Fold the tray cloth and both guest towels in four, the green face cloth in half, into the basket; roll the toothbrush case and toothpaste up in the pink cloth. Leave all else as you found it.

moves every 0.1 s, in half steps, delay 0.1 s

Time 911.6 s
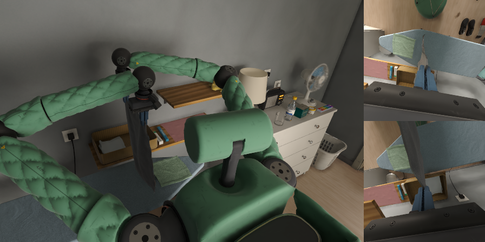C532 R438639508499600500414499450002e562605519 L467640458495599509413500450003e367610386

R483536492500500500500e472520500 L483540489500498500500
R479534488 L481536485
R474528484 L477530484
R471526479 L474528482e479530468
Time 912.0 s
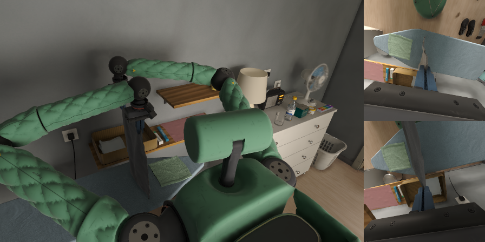C532 R433647506500600500414500450002e557608519 L462649456495600509414500449003e363616381

R469526478 L471526479e479528463
R469524478 L469524478e480528461
R468526479 L469526478
R469526481 L469526478
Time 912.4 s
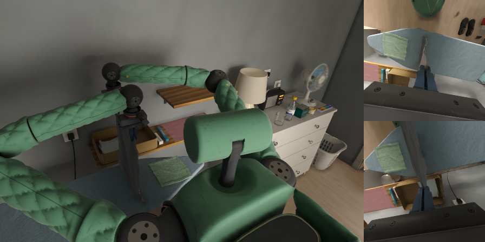C532 R426653502500600500414500450002e552609518 L456654452495599509414500449003e360619374

R471526479 L471526479
R471526479 L471526479
R471526479 L472526480
R472528480 L472528480
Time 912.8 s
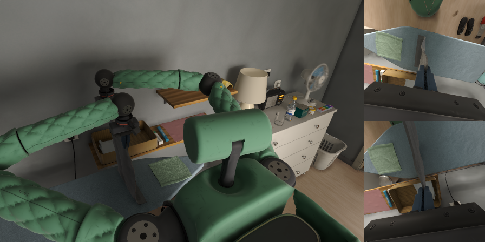C532 R418659498500600500414500450002e544613516 L448661448495599509414500449003e356625364

R472530480 L472530480
R471528482 L472530480
R472528480 L472530480
R472530480 L472528480
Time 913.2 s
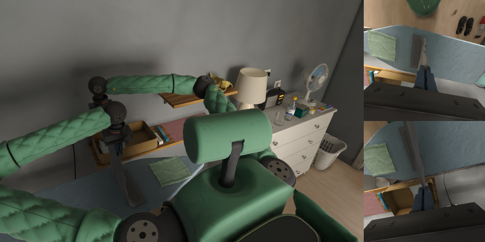C532 R411666494500600500414500450002e537616514 L441668444495600509414500449003e353631355

R472530480 L472530480
R472528480e457520484 L472530480
R472530480 L472530480
R471530479 L472530480
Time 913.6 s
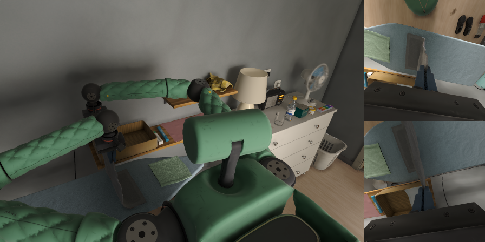C532 R404673490500600500414500450002e530619512 L434675440495600509414500449003e351636346

R472530480 L472530480
R471530482 L474530482e496522456
R471530482 L474532482e498516455
R474530482 L472530480e501518457
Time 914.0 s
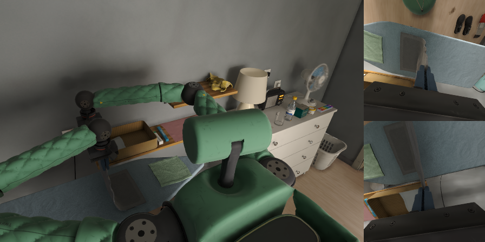C532 R397681486500600500414500450002e523623509 L427683436495600509414500449003e350641336

R473532479 L472530480
R472530480 L472530480
R472530480 L472530480
R471530482 L472532480
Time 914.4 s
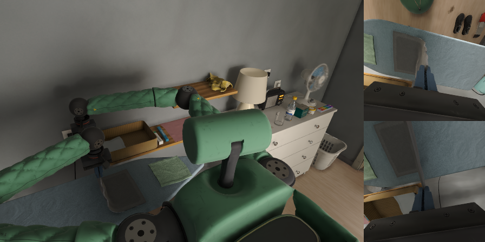C532 R391688482500600500414500450002e516627506 L420690432495599509414500449003e350644326

R471530482 L474530482
R474532482 L474532482
R474532482 L472530480
R474528482 L474530482
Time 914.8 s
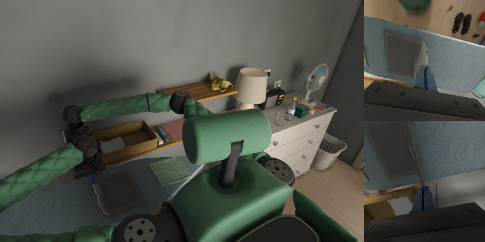C532 R384696478500600500414500450002e509632502 L414698427495600509414500449003e351648316

R475524483 L477526484
R480522484 L480522487
R487516490 L487514490
R492508494 L494508495
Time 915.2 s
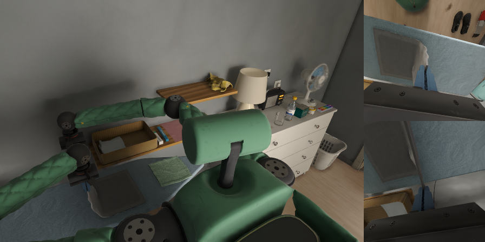C532 R378702475500600500413500450002e503636498 L408704424495600509414500449003e352650308

R498500499 L500502497
hold
hold
hold
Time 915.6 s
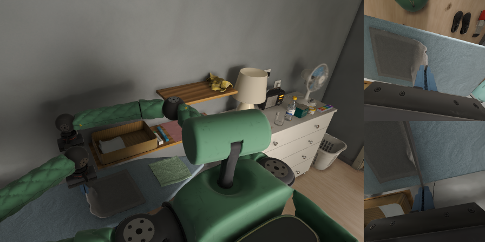C532 R376704474500600500414500450002e502637497 L406706423495599509414500449003e352651307

hold
hold
hold
hold
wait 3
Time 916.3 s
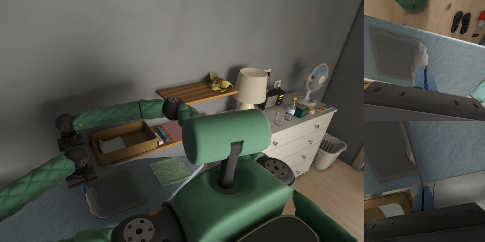C532 R376704474500600500414500450002e502637497 L406706423495600509414500449003e352651307

hold
R507498501 L507496501
R512498502499500502500 L510498503499500502500
R522498507498500506500 L519498508496500505500
R531500509497500508500 L531498512495500506500
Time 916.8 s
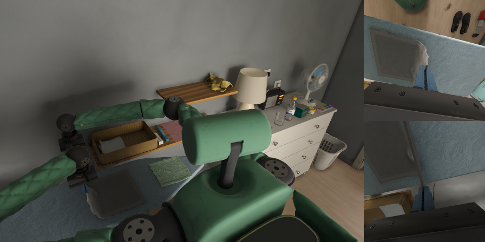C532 R377704474499600499413499450002e503637497 L407706424494600508414499449003e352651308

R538500513495498506500 L539496516494500508500
R540500514494498508500 L540498517494500508500e492496565
R540502514495500509500 L539498516494500508500e494494569
R540502511495500509500 L539498516494500508500e498496570
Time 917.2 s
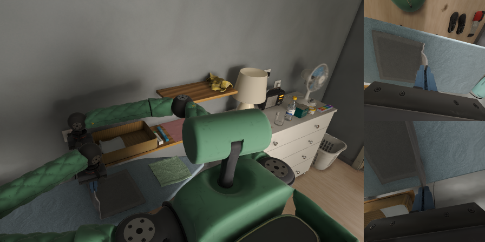C532 R386705478492600496414491450002e515638507 L416706428488599503414491450003e350650324

R540506511494500508500 L538504513493498509500
R540508514493500509500 L539506516493498509500
R537512514494500511500 L536510516493500509500
R534516515494500511500 L537514514493500509500
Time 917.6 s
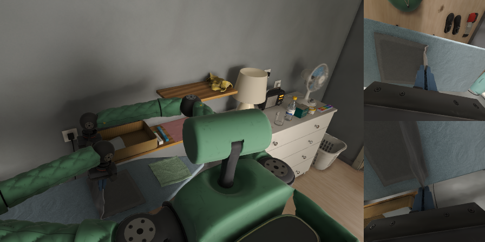C532 R394707481485599492415483451002e526642514 L423708431482598498415483450003e350650340

R534518512494498511500 L536518513493500509500
R534518512494498511500e536528519 L534518512493500509500
R534518512494500511500 L536518513493500509500e511506573
R534518512491500511500 L536518513491500511500
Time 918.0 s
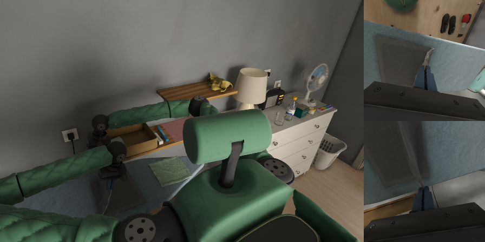C532 R400711484479597488416476451002e534645518 L430712434476597493416476451003e351651351

R533518513493500512500 L534518515491500511500
R534524515494500511500 L536522513493498509500e515498574
R531520512494500511500 L533520513493498509500e520476572
R531522509494500511500 L531522512493500509500e521468570
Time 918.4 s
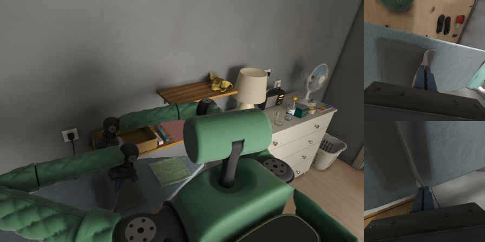C532 R407716487471594483419467452002e545651522 L437717437469594487419467452003e354651368

R530526511494500511500 L530524511493500509500e524466573
R528526510494500511500 L530526511493500509500e528466574
R528524510494500511500 L530524511494500511500e530468572
R529532508493500509500 L529530508493498509500e534488570
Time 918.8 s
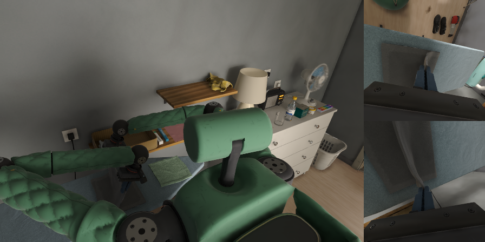C532 R412723489464591480421459454002e554657525 L443723440463591482421458454003e360642384

R528526510493500512500 L530526511493498509500e537482573
R528528510493500512500 L530526511493500509500e541480574
R528528510494500511500 L530526511493500509500e539490570
R528528510494500511500 L528528510493500509500
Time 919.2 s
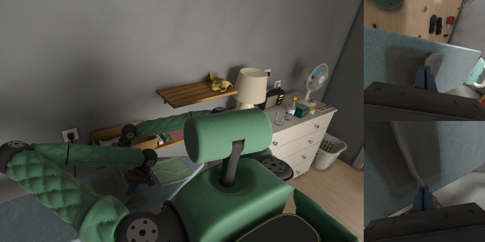C532 R418729492457587475425450456002e564665527 L448730442456587477425450456003e368637399

R525528510495500509500 L527528508495498509500
R525530510495500509500 L527530508495498509500
R524530509495500509500 L525530510494500508500
R525530510495500509500 L525528510494500508500
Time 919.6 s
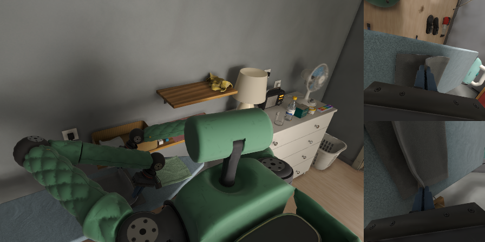C532 R424736494451583472429444458002e573672527 L454736445451583472429444458003e375641411

R522526507495500506500 L524526509495500506500e535520543
R519522508497500508500 L519524508498500506500e533496542
R513516503 L513516506498500506500e530484536
R509504502 L509504502e521478525
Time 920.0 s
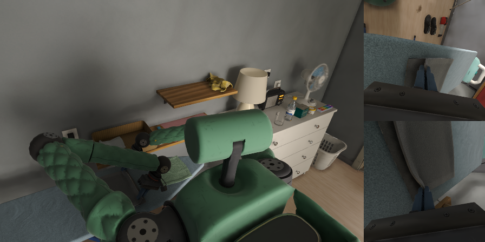C532 R428742496447579469432439460002e581679527 L458742447447579470432439460003e382643421

R504506498499500502500 L505504497e511494512
hold
hold
hold
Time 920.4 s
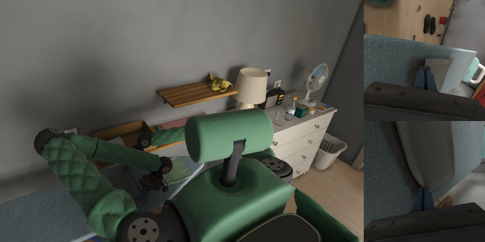C532 R429743497446578469432438460002e582681526 L459743447447579469432438460003e385640424

hold
hold
R498496496 L500498497
R497496495 L497498498
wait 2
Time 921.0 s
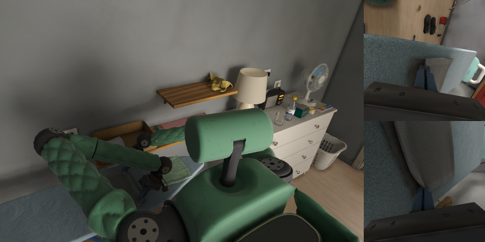C532 R428743497446579469432438460002e582680526 L459743447447579469432438460003e385640424

hold
hold
R501498498500500500520 L501496498500500500520
R501496498
R504494498 L504494498
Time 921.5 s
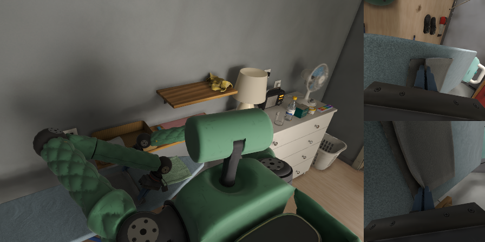C532 R428743497447579469432438460021e582680526 L459743447447579469432439460022e385640424

R509488502 L510490503
R515482507 L515484507
R519478508 L519480508
R521478509501502498500 L521478509
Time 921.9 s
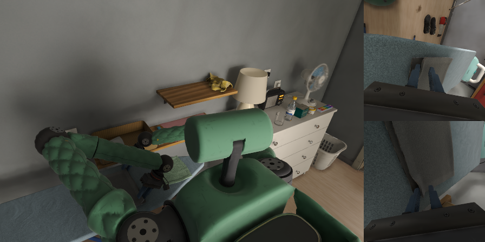C532 R430741498446579469432438460022e584680527 L461741449447579469432438460023e386639425

R523476510500504497500 L515476507501502496500
R525474510498504496506 L508476503502506491506
R529472508497508490500 L496474499501510486500
R529470508497512488510 L488472496502512481510
